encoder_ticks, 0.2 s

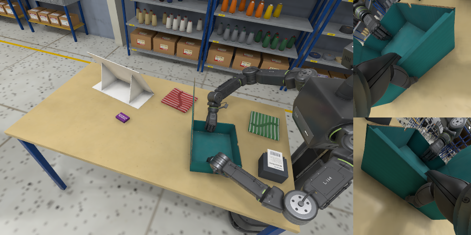R joints 56 47 -73 90 100 -54 -58, 494 -133 28, 2 6 -100, 6 100 6, 4, tips 12 27 104, 18 43 105, 3 44 104, -10 45 102, -24 45 92. L joints 64 41 -82 86 95 -63 -58, 501 138 26, 2 15 -99, 9 98 15, 4, tips 13 -32 103, 18 -49 105, 3 -49 103, -10 -48 102, -23 -47 91. Torso joints 720. Base. Camera 732 633 906, -2 -70 -72, -100 -4 7
2680,2578,1213,3077,3183,1435,1391,4,12,27,104,18,43,105,3,44,104,-10,45,102,-24,45,92,2781,2511,1119,3026,3130,1331,1392,4,13,-32,103,18,-49,105,3,-49,103,-10,-48,102,-23,-47,91,720,0,0,2048

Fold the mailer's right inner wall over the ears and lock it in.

2657,2569,1221,3042,3212,1440,1352,0,17,59,88,16,27,97,4,37,101,-10,41,101,-23,44,91,2782,2504,1111,3017,3119,1328,1400,0,17,-58,90,16,-29,95,4,-42,101,-9,-45,101,-23,-46,91,719,0,0,2048
